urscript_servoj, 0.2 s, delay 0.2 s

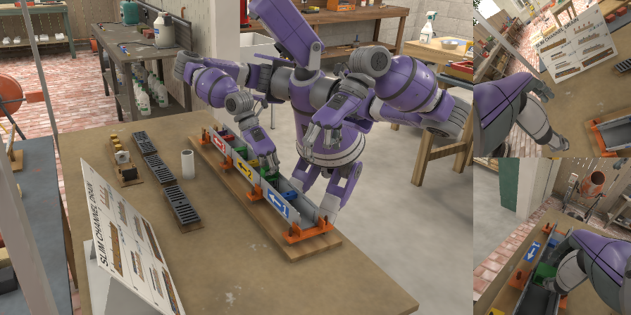R joints 136 28 -103 118 99 -41 25, 374 85 135, -22 6 -97, 37 93 -2, 19, tips 15 30 124, 24 63 126, 6 64 125, -10 43 56. L joints 149 74 -83 106 93 -88 24, 477 324 318, 0 0 -100, -98 17 0, 78, tips 15 0 124, 24 -93 125, 6 -93 125, -10 -40 66. Torso joints 395. Base. Camera 1193 735 728, -63 -61 -47, -69 72 0
servoj([2.3760, 0.4806, -1.8008, 2.0622, 1.7256, -0.7142, 0.4418]) # right
rq_move(206) # right
set_thumb([0.015, 0.030, 0.124]) # right
set_index([0.024, 0.063, 0.126]) # right
set_middle([0.006, 0.064, 0.125]) # right
set_ring([-0.010, 0.043, 0.056]) # right
servoj([2.5972, 1.2891, -1.4560, 1.8500, 1.6280, -1.5287, 0.4175]) # left
rq_move(48) # left
set_thumb([0.015, 0.000, 0.124]) # left
set_index([0.024, -0.093, 0.125]) # left
set_middle([0.006, -0.093, 0.125]) # left
set_ring([-0.010, -0.040, 0.066]) # left
set_torso([0.395])
set_base([0.000, 0.000, 0.0000])

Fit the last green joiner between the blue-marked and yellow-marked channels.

servoj([2.3420, 0.4739, -1.8299, 2.0669, 1.6615, -0.6860, 0.4653]) # right
rq_move(245) # right
set_thumb([0.016, 0.045, 0.120]) # right
set_index([0.023, 0.055, 0.124]) # right
set_middle([0.006, 0.057, 0.123]) # right
rq_move(46) # left
set_index([0.024, -0.094, 0.125]) # left
set_middle([0.006, -0.094, 0.125]) # left
set_ring([-0.010, -0.041, 0.066]) # left
